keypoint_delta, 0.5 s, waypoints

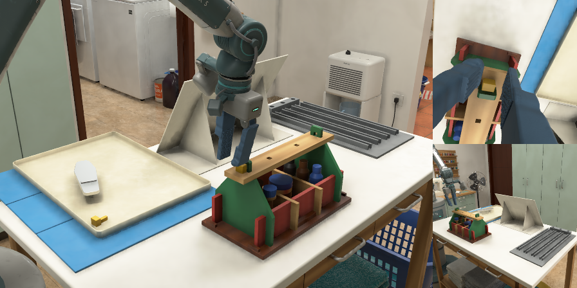R 18 438 926, -10 99 9, -69 -13 71, 28. Base. Camera 1513, 0 41 91, 100 1 0

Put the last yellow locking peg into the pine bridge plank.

R331565534498498503501500494
